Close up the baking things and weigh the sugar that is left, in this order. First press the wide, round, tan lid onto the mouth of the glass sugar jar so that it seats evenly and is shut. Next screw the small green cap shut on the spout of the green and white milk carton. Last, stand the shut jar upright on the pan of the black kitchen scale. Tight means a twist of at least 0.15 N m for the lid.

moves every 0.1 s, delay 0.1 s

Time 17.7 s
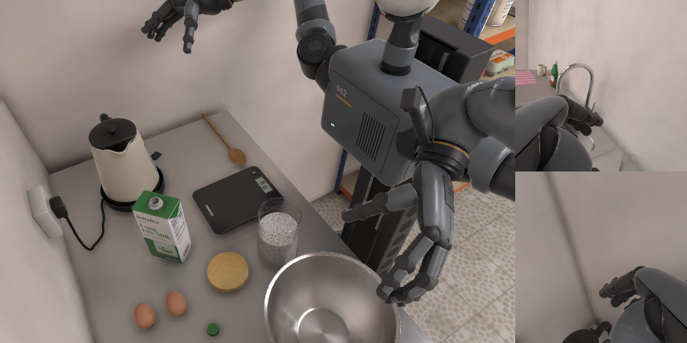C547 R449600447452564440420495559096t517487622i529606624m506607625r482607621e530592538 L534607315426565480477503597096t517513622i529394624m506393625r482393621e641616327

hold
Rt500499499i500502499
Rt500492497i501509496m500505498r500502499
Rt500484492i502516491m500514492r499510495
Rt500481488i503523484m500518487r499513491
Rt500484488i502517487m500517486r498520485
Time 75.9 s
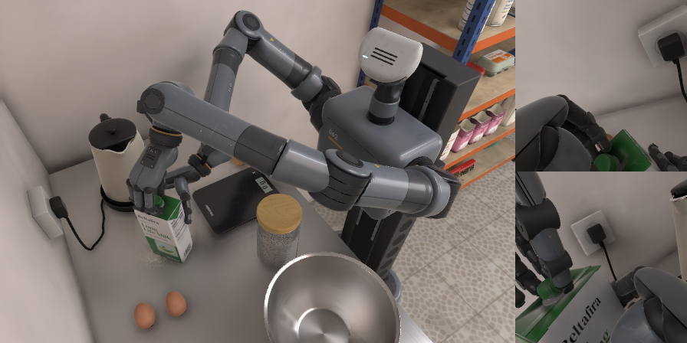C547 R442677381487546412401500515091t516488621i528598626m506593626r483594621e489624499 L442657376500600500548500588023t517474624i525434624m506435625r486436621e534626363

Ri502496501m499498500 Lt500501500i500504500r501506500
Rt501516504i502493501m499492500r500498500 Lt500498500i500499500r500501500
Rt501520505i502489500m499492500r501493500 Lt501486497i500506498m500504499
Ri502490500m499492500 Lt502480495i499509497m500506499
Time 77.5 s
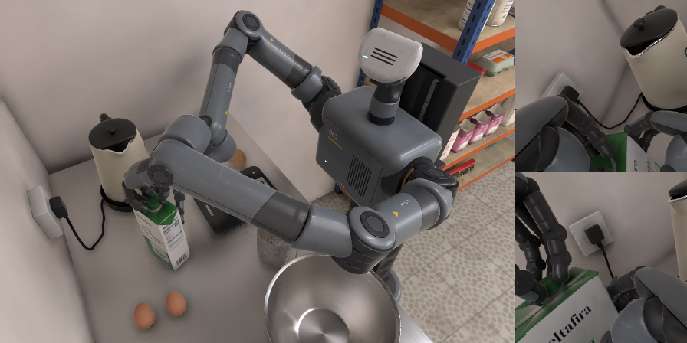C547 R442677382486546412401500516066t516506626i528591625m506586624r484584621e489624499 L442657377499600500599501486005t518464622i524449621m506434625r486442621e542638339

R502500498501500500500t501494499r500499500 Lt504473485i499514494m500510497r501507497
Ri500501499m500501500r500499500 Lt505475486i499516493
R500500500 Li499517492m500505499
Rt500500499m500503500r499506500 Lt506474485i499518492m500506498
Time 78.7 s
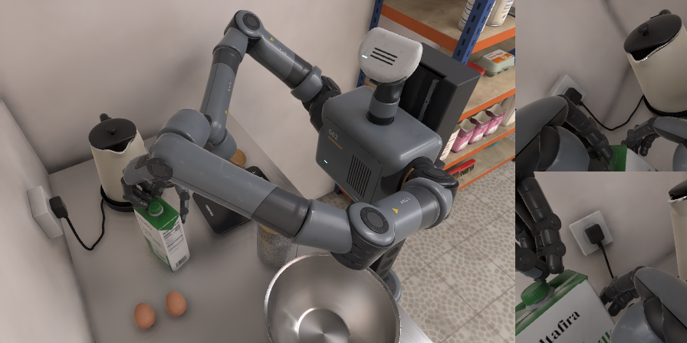C547 R442677383486547413401500516072t517501623i527590625m506590624r484590621e489624500 L442654377499600500599501489000t516459620i524443624m506442623r486438621e542636340

Ri500501500m500501500 Lt500519502i501485501m500486501r499490500
Lm500495500
R500500500t500499500 Lt500501500i500497500
hold
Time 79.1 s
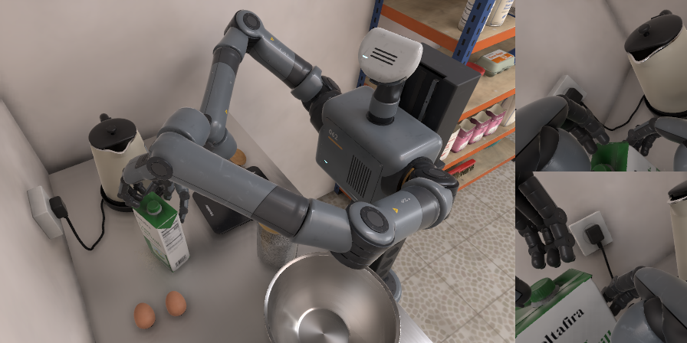C547 R442677383486547413401500516071t517503623i528591625m506590624r484590621e489624500 L442654377499600500599501489042t516483623i526424625m506424625r485425621e542636340

R498499502t500498500i500502500m500502500r500502500 L499498495500496500500i500501500
R495497504 L497494486500488500500
R492494507i500501500 L497493485500480499500t501499501m500501500
R489492509 L499496492499472499500
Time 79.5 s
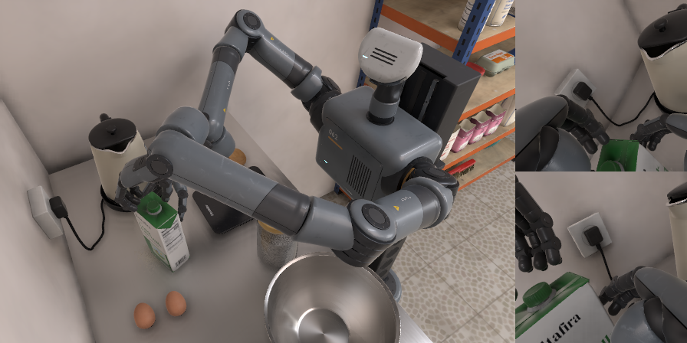C547 R440676384486547413401500516074t517502624i528592625m506592624r483592621e490624501 L441653373500600501600500501042t516483623i526424625m506424625r485425621e542635341

R487491511500499500500 L500499499499464500500i500501499
R486491512 L500500502499457500500
R488492511 L500500501499452500500
R490494508500499500500 L500500501499451500500
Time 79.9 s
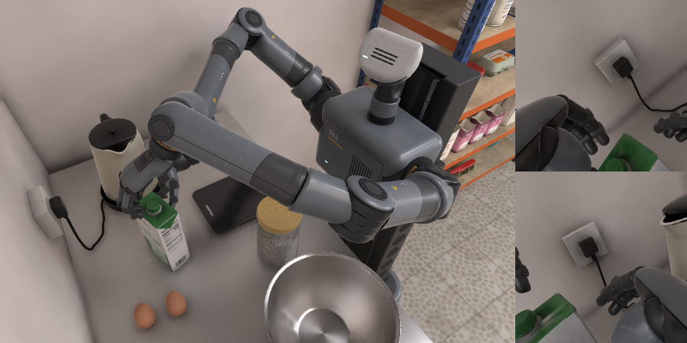C547 R435672388487547413401500515074t517501623i528592625m506592624r483592621e491625505 L441652372501600501584499555040t517482624i526425624m506425625r485425621e541627348

R493496505 L500500501499455500500
L500501501499461500500
R500499500 L500501500499472500500
L501500500499487500500
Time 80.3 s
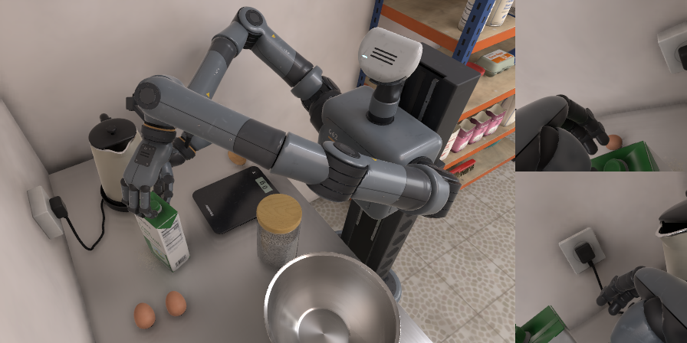C547 R433671390488547413401500514074t517501623i528592625m506592624r483592621e492625507 L441652373500600501535499593040t517482624i526425624m506425625r485425621e534625367

hold
L501500499
hold
hold
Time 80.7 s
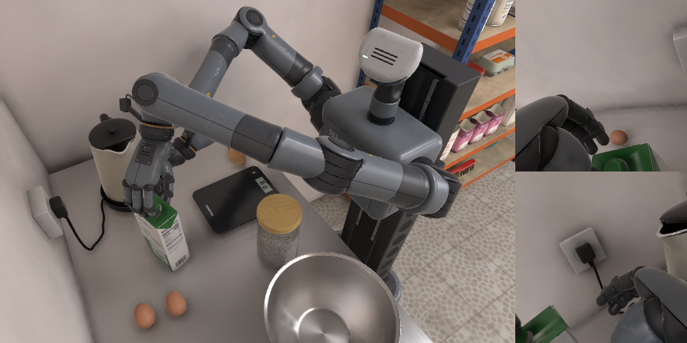C547 R433671390488547413401500514074t517501624i528592625m506592624r483592621e492625507 L441652372500600500530500596040t517482624i526425624m506425625r485425621e532625371

hold
L499500500
L499500500
hold
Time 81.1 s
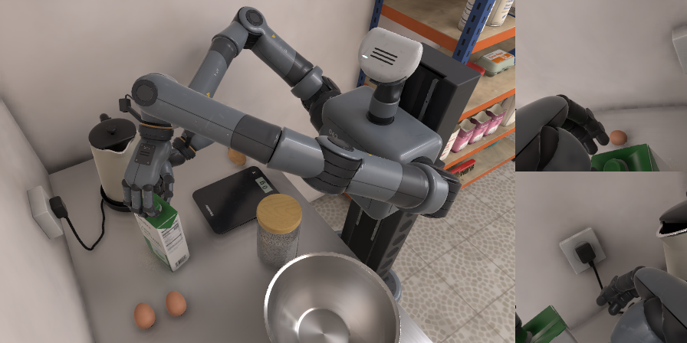C547 R433671390488547413401500514074t517501623i528592625m506592624r483592621e492625507 L441652372500600500530500595040t517482624i526425624m506425625r485425621e532626372

hold
L501503501t500499500m500501500r500501500
L502507502
L501509501
L500509500
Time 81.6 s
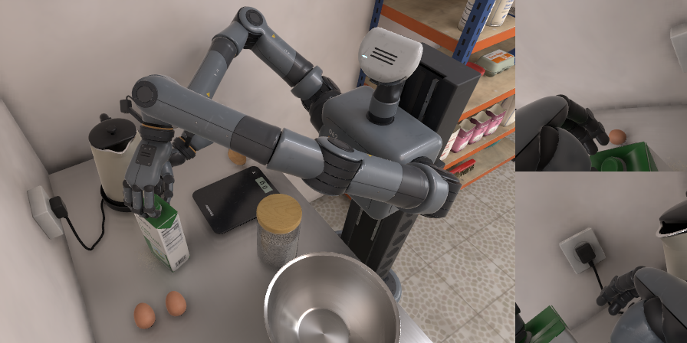C547 R433671390488547413401500514074t517501623i528592625m506592624r483592621e492625507 L441653373500600500530500595039t517482624i526425624m506426625r485425621e532626371

L500507500
L501505500
L501503500
hold
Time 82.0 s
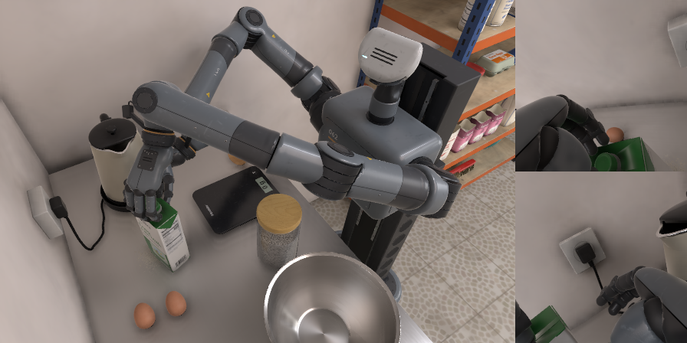C547 R433671390488547413401500514074t517501624i528592625m506592624r483592621e492625507 L441657373500600500530500595039t517481624i526425624m506426625r485426621e532627369

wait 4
L501499500
hold
hold
hold
Lt500495500i500504501m500506500r500505500
hold
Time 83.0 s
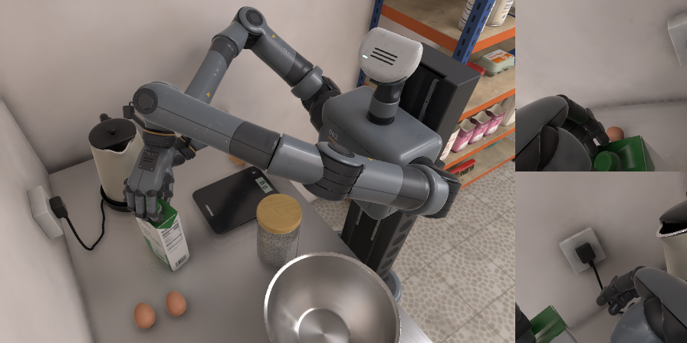C547 R433671390488547413401500514074t517501624i528592625m506592624r483592621e492625507 L442657373500600500530500595039t517481624i526425624m506426625r485426621e532627369

Lt500495500i500505500m500506500r500505500
Lt500495500i499507500m500506500r500505500
Lt500495500i499507500m500506500r500505500
Lt500495500i499506500m500506500r500505500
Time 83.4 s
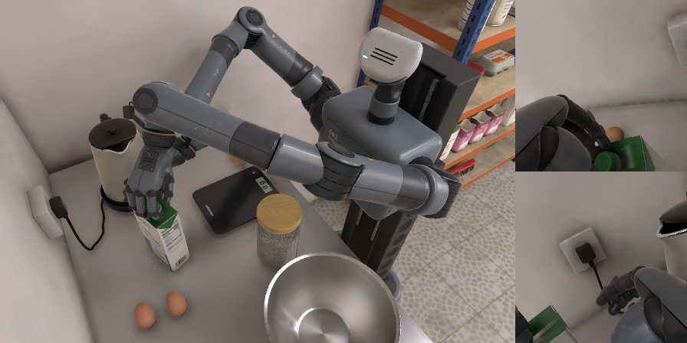C547 R433671390488547413401500514074t517501623i528592625m506592624r483592621e492625507 L442657373500600500530500595028t517476624i526430625m506432625r485431621e532627369

Lt500498499i499507499m500500499r500505500
Lt500496499i500503499m500502499r501507500
Lt500491498i500504499m500503499
Lt501490498m500504499
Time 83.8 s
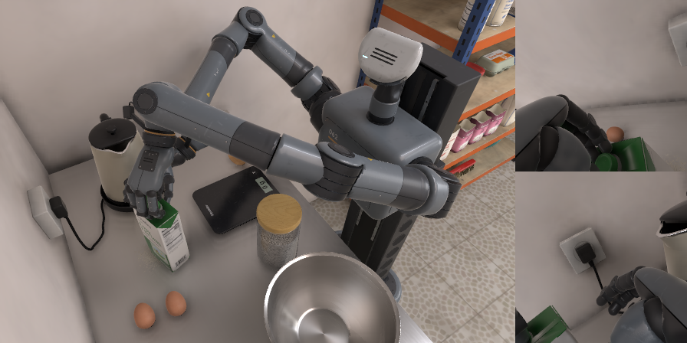C547 R433671390488547413401500514074t517501624i528592625m506592624r483592621e492625507 L442657373500600500530500595021t517474624i525436625m506435625r486439621e532627368

Li500505499
hold
hold
R498499500 Lt501487497i499508498m500506498
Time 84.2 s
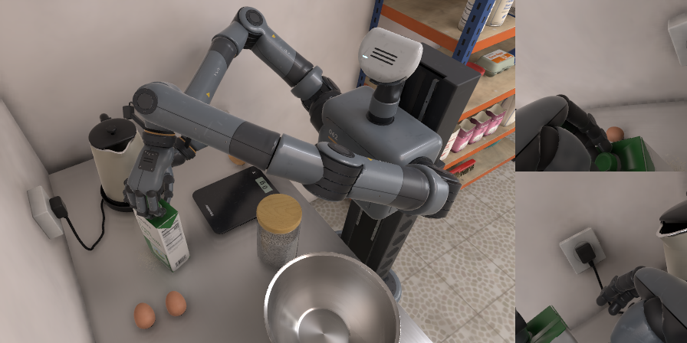C547 R433671390488547413401500514074t517501623i528592625m506592624r483592621e492625507 L441657373500600500530500595020t517472624i525436625m506435625r486442621e532627369

R495498500499500501500 Lt501482494i499511496m500507497
R494498499
R495499499 Lt502481494i499512496m500508497r500502500
R495500499
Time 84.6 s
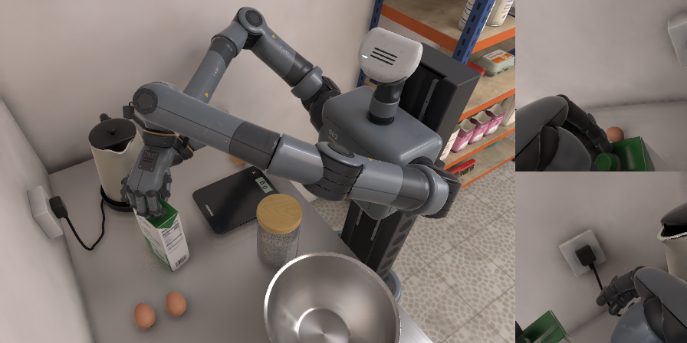C547 R431671390487546412401499514074t517501623i528592625m506592624r483592621e491625507 L441657373500600500530500595019t517472623i525437625m506436625r486442621e532627369

R495500499 Lm500509497
R494500499
R494500499t501503501
R494500499t501504501
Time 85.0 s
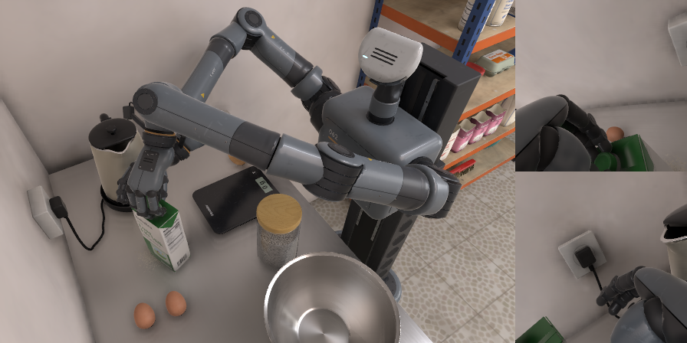C547 R429670390488546412401499514077t516499623i528592625m506592624r483592621e491625506 L441657373500600500530500595018t517471623i525437625m506436625r487444621e532627369

R495500498
R496500498t501504500
R497499499t501504500
R498499499500501500500
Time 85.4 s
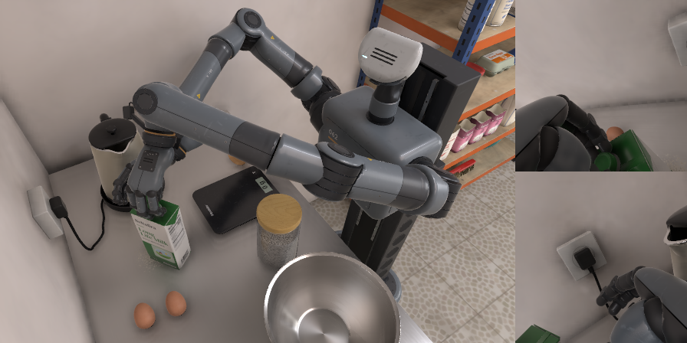C547 R426671389488546412401500514075t517500624i528592625m506592624r483592621e491625504 L441657373500600500530500595018t517471623i525437625m506436625r487444621e532627369

hold
Lt502480494
Lt502478493i499514495m500510496
Rt501503501 L501499500500501500500t503471489i499518493m500512495
